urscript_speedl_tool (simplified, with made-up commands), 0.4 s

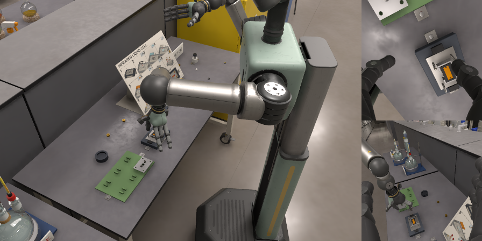R -9 651 1375, -72 7 -69, -69 5 72, 126, tips 0 -75 145, 23 74 147, 0 74 147, -23 74 147. L -119 1047 1050, -17 98 -3, -54 -7 84, 74, tips 0 49 145, 23 -100 131, 0 -43 147, -23 -102 129. Base. Camera 1146, 0 67 74, 100 0 0

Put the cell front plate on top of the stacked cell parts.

right: speedl(in_tool([0.000, 0.000, 0.000, 0.00, 0.00, 0.00]), a=5)
right: rq_move(0)
right: set_thumb([0.000, 0.000, 0.000])
right: set_index([0.000, 0.000, 0.000])
right: set_middle([0.000, 0.000, 0.000])
right: set_ring([0.000, 0.000, 0.000])
left: speedl(in_tool([0.074, -0.051, 0.014, 0.06, -0.11, -0.36]), a=5)
left: rq_move(115)
left: set_thumb([0.000, 0.003, 0.000])
left: set_index([0.000, 0.003, 0.002])
left: set_middle([0.000, 0.000, 0.000])
left: set_ring([0.000, -0.004, -0.002])
set_base([0.000, 0.000, 0.000])
